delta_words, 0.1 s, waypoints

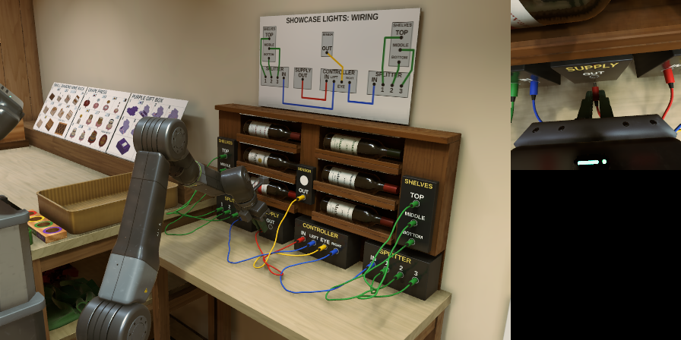R 30 574 1398, 37 85 38, 72 0 -70, 11. Base. Camera 1414, 0 26 97, 100 -1 0

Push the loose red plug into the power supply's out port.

R right 3 away 3 tipaway 0 close 11 B500500500
